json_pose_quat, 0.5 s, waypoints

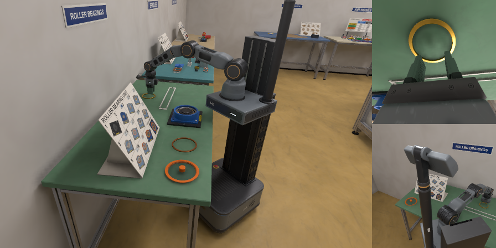R 305 -556 42, 0 0 -100, -70 -72 0, 44. Base. Camera 1133 857 677, -56 -67 -49, -78 62 5
{"arm": {"position": [0.305, -0.556, 0.042], "rotation": [0.001, -0.927, 0.376, 0.000], "gripper": 0.044}, "base": [0.000, 0.000, 0.000]}

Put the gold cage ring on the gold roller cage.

{"arm": {"position": [0.319, -0.569, 0.017], "rotation": [0.002, -0.925, 0.380, 0.000], "gripper": 0.051}}
